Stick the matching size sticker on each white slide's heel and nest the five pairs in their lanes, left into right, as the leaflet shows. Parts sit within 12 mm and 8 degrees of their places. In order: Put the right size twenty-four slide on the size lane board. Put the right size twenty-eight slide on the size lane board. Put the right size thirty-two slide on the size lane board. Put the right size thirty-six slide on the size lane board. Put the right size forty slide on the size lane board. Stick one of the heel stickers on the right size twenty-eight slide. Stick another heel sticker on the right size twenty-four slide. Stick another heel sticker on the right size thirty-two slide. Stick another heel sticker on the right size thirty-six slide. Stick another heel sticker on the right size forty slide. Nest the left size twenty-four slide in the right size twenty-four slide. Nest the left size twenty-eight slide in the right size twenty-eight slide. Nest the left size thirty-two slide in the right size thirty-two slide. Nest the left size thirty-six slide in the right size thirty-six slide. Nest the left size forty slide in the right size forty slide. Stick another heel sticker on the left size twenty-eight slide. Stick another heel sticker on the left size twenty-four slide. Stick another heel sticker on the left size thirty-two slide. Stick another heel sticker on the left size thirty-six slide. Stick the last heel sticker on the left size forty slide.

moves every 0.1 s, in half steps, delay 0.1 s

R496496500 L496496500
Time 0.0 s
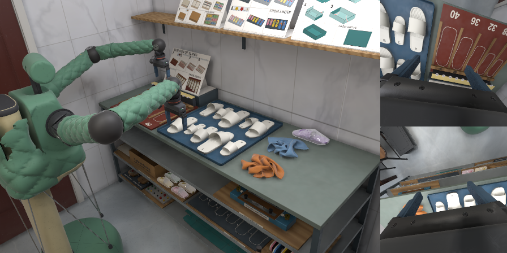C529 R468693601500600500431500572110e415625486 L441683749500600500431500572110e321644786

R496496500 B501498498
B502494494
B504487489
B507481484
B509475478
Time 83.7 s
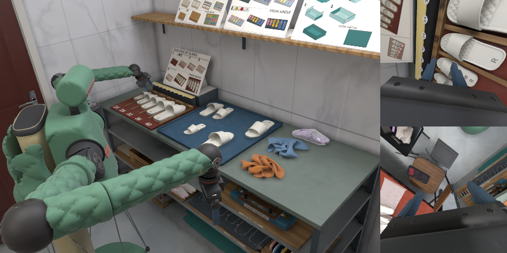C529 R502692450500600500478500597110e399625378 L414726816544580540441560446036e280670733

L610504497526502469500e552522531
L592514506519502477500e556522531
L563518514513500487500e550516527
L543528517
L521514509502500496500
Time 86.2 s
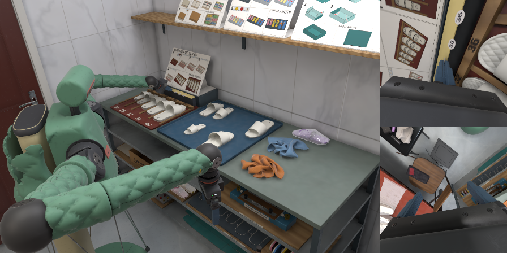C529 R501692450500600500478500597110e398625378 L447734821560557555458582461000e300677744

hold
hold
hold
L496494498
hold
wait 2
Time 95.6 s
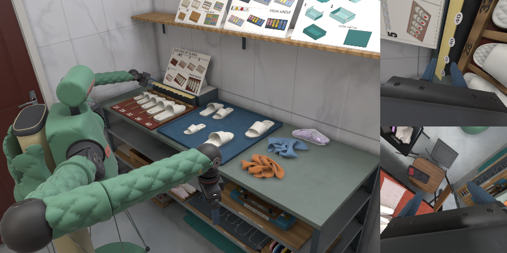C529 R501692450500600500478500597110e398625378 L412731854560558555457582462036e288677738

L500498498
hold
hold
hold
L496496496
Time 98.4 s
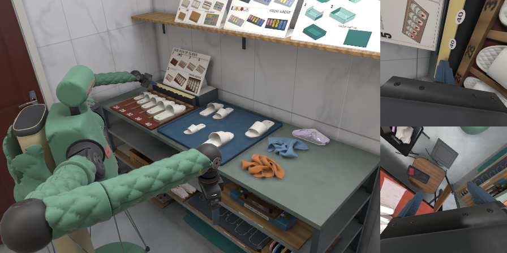C529 R501692450500600500478500597110e399625378 L415734857560558555457582461000e291677740

L472450432494500506500e448490471
L472472396491500511500e440486464
L471486374489500513500e436482460
L472494366487500513500e442478460
L470498362485500515500e444474459
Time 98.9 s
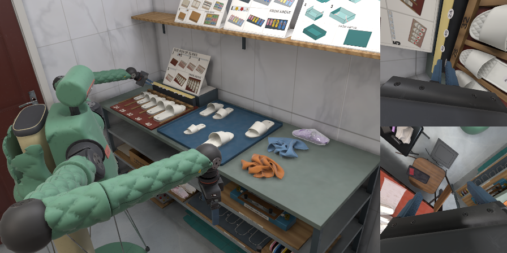C529 R501692450500600500478500597110e398625378 L408725836556565552452576457010e278674732

L470504362485500515500e450482461
L477514376485502513500e464482470
L486534397487502513500e481484483
L501560442491500510500e502496502
L513578485e523508519
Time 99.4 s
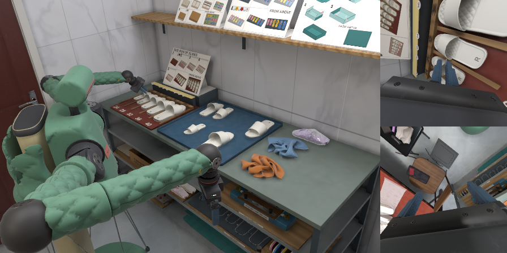C529 R501693450500600500478500597110e399625378 L402731801546578543442563448010e266669723

L518576507
L515562511
L506530506
L500508500
hold
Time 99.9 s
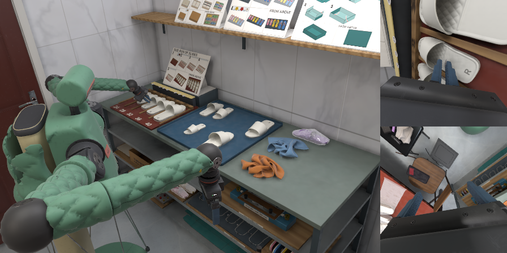C529 R502692450500600500477500597110e399625378 L406747803545579542442562447010e271670727

hold
hold
hold
hold
L500496500
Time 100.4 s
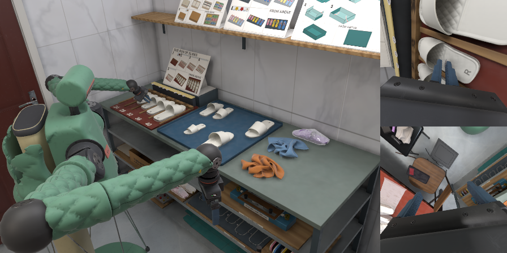C529 R501693450500600500478500597110e399625378 L406746802545579542442562447010e271670727

hold
hold
hold
hold
hold
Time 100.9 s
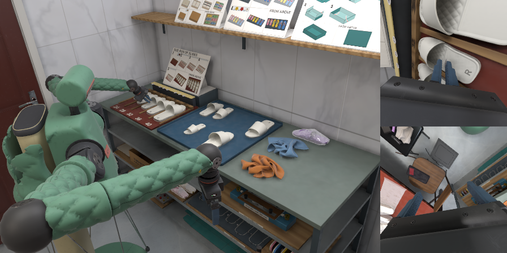C529 R501692450500600500478500597110e399625378 L406746803545579542442562447010e272670727

hold
L492502492492500508500
L487508487485500517500
L485510485481500523500e521494515
L483510485478500525500
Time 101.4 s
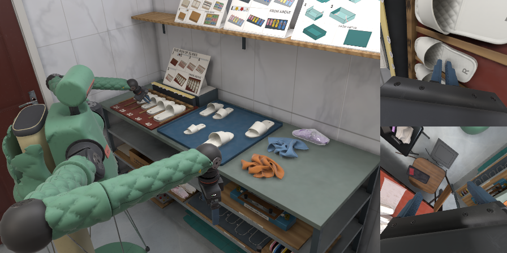C529 R501692450500600500478500597110e399625378 L405748801541583537438555444010e273668728

L485508487474500527500
L489506489472500530500
L490504491472500532500
L492502492472500532500
L492502492474500531500
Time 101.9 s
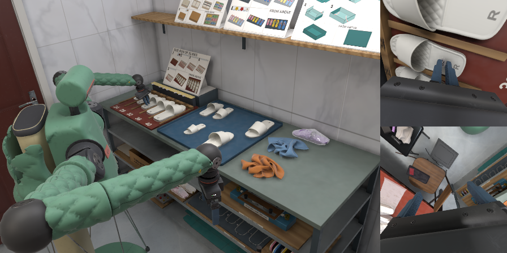C529 R501692450500600500478500597110e399625378 L401751798514598512427519434010e286667736

L492502492476500527500
L492502494483500519500
L494502496491500511500
L494502496e508510504
L496500496500500500503
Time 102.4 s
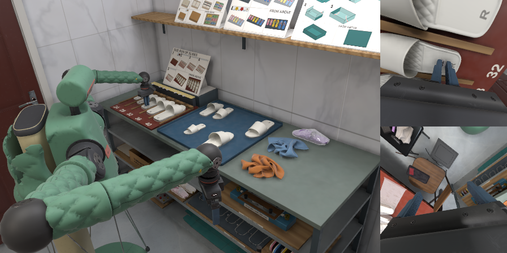C529 R501692450500600500477500597110e398625378 L400752797496600496426494433010e294668741

L496500496500500500500
hold
L500502498
hold
L498504496
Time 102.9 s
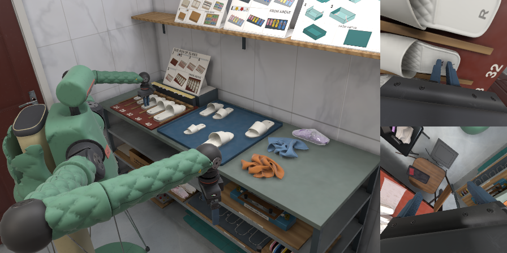C529 R501693450500600500478500597110e399625378 L400752797496600496426494433013e294668741

L496504496500500500505
hold
hold
hold
hold
hold
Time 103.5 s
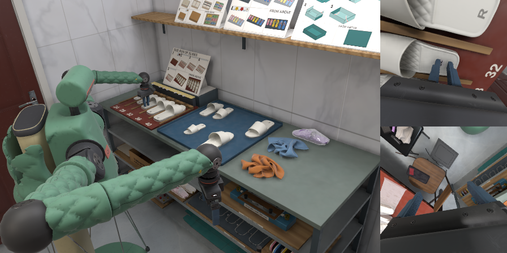C529 R501693450500600500478500597110e399625378 L399752796496600496426495433018e293668740

L498494498
L498486498500500498500
L494482494507500490500
L487486487515500485528
L481492485517500481500
L485496487517500481533
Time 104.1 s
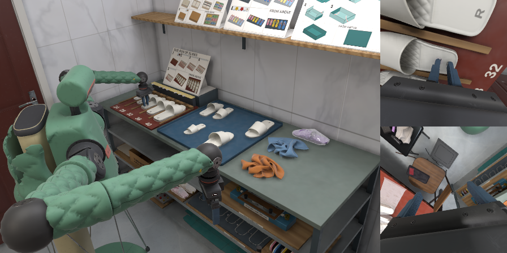C529 R501692450500600500477500597110e398625378 L398751795504600503426505433018e285666735

L492498494511500489500
hold
hold
L498498498
L496504498
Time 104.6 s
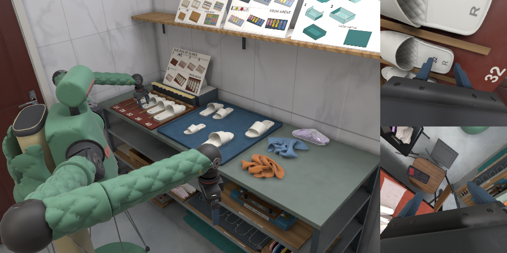C529 R502693450500600500478500597110e399625378 L396751794510599510427514433051e282665733

L496512498
L498518498
L500518498e506506504
Le506510504
L498510498
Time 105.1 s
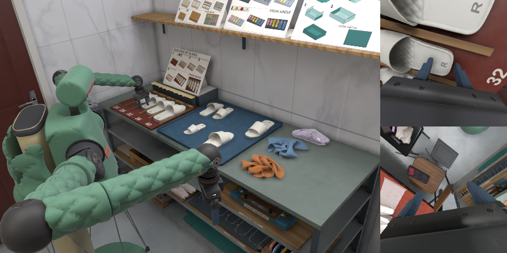C529 R501693450500600500477500597110e399625378 L396754794511599510427515433052e282666734

hold
hold
L500492498
L500472498500500500500
L498438498504500494500
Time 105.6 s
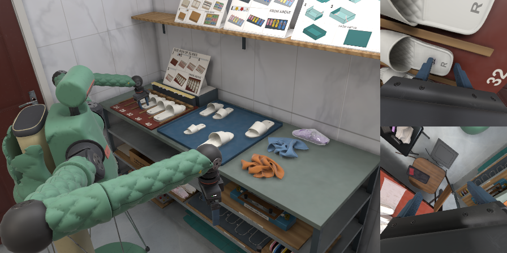C529 R501693450500600500478500597110e399626378 L396753794511599510427515433051e281666733

L500406498509500490500e469498480
L518384499515500483500e469504480
L544386499519500477485e483506489
L584422501526500471500e511514509
L620466503530500468500e536520526
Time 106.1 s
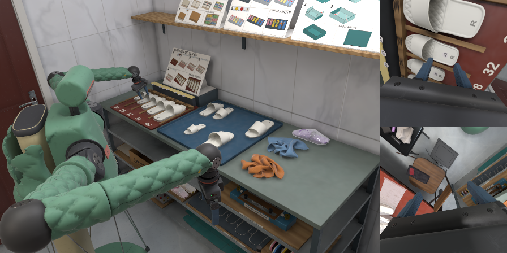C529 R501692449500600500478500597110e399625378 L403727794525594523431535437048e276667730

L636492506530500466500e550524535
L636498506530500466500e558522538
L638496502530502466500e566520540
L634500502530502466500e572524540
L618504505526500469500e574526538
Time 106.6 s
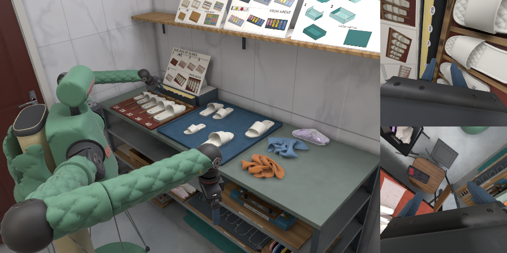C529 R502693450500600500477500597110e399626378 L436726796549575545444566449036e288671738

L598514510519500477500
L569520516513500487500
L543528519506500494500
L519516511
L506502502
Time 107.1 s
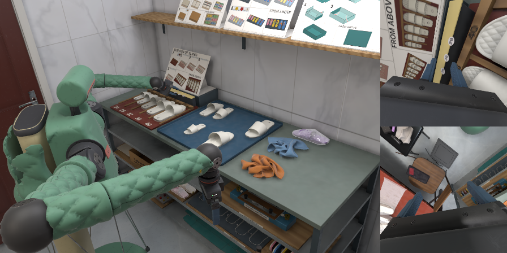C529 R502693450500600500477500597110e398625378 L459731800560558555457581461036e304676746

hold
L498496498
hold
hold
hold
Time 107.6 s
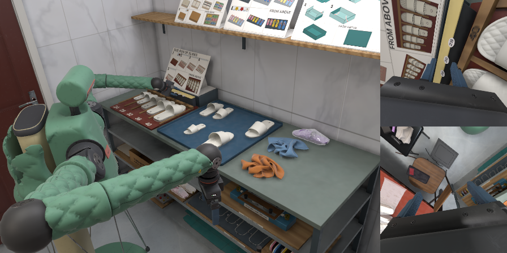C529 R501693450500600500478500597110e398625378 L460731801560558555457582461036e306676746

hold
L496494498
hold
hold
hold
L506504504
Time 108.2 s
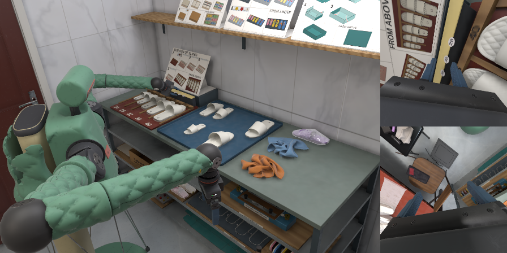C529 R501692450500600500478500597110e398625378 L460731801560558555457582461036e305676746

L511510509
L513510509
L510506507
L506502504
hold
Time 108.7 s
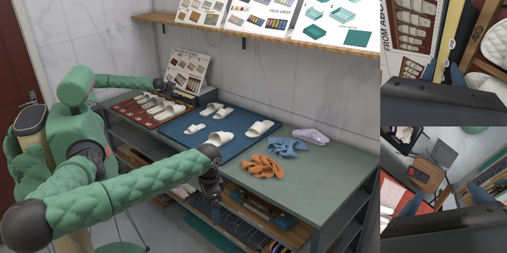C529 R501692450500600500477500597110e398625378 L463734804560558555457582461036e309676747

hold
L498496498500500498464
hold
hold
hold
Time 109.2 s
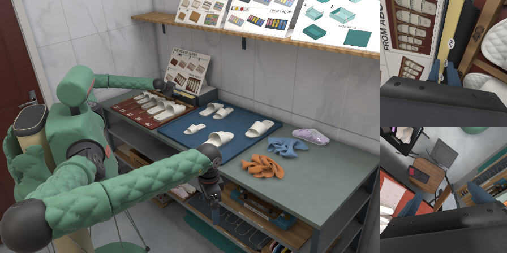C529 R501692450500600500478500597110e398625378 L463734804561558555458582461007e309676747

hold
hold
hold
hold
L487470489
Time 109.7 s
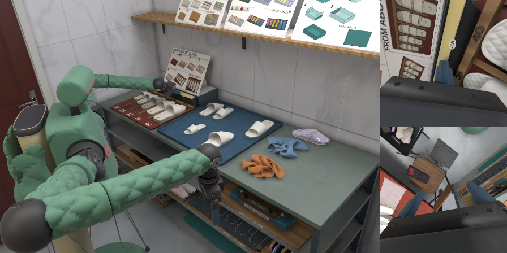C529 R501692450500600500478500597110e398625378 L463734804561557555458582461000e309676747

L471448478500500502510
L444452461496500506500
L417470445491500511500e434494472
L400486438487500513500
L392494433485502515500
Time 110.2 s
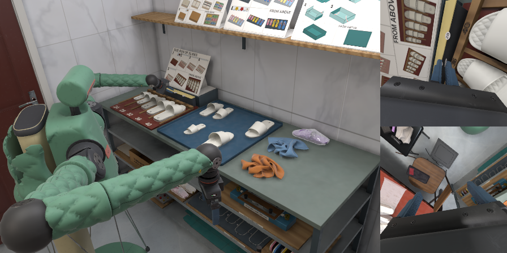C529 R501692450500600500478500597110e398625378 L446726792556565552452576456010e292674740

L388498431485502515500e417476451
L388502431487500515500e417480447
L403518442487500515500e433480454
L424538457487500513500e456482467
L463560482491500510500e490494493
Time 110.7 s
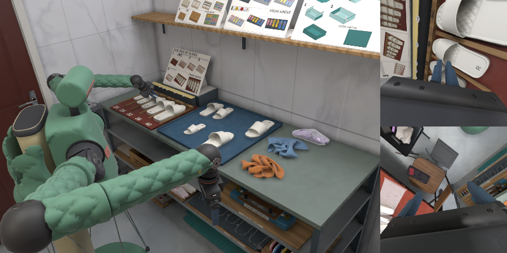C529 R501693449500600500478500597110e399626378 L419730776547577543443564448010e272668727

L496576504e515504513
L511574513e531506522
L511558513e527508520
L506524504e515506511
L498506500
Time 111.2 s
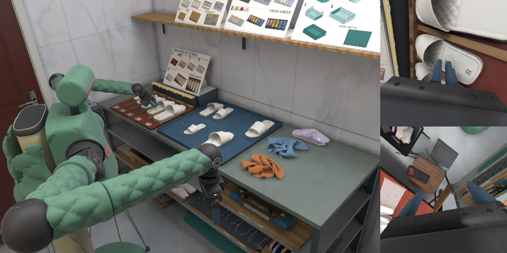C529 R502692450500600500477500597110e399625378 L420746778545579541442561447010e276669730

hold
hold
hold
hold
L500498500
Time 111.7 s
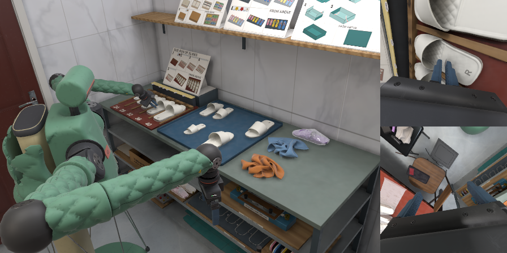C529 R501693450500600500478500597110e399626378 L420746778545579541442562447010e277669730

hold
L500496498
L500496498
hold
hold
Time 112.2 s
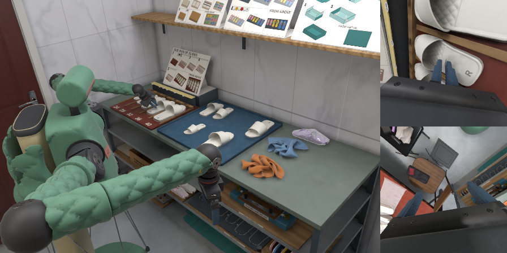C529 R501693450500600500478500597110e399626378 L421746778545579541442562447010e277670731

hold
hold
hold
hold
L492502494492500508500
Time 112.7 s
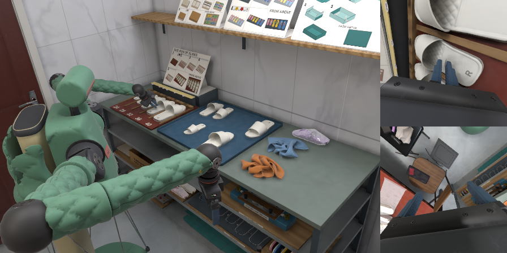C529 R501693450500600500478500597110e399626378 L421746778545579541442562447010e277670731

L487508487485500517500
L485510487481500523500
L485510487476500527500
L487508487474500529500
L489506487474500531500
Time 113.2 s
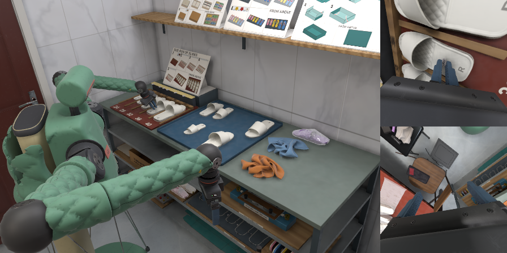C529 R501693450500600500478500597110e399626378 L417750775527593525431537437010e283667735

L490504491474500531500e550510529
L490504491472500530500e552512529
L492502494474500529500e550510527
L492502494476500527500e551510525
L494502494483500519500e537510518
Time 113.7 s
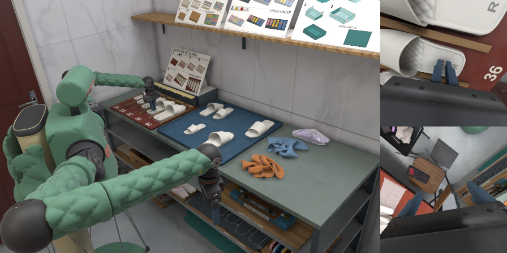C529 R501693450500600500477500597110e399626378 L415751774503600503426504433010e293668740

L494504496491500511500
L494502496
L494502496500500500503
hold
hold
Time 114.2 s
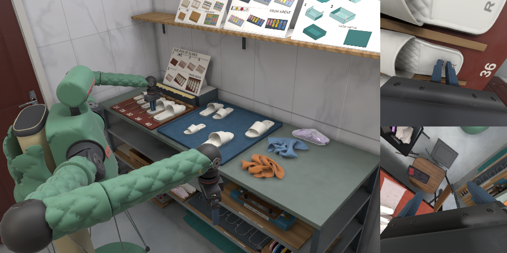C529 R501692450500600500478500597110e398626378 L414752773497600496426495433014e298669742

L498502498
L498504498
hold
L496504496500500502504
hold
L498506498500500500500
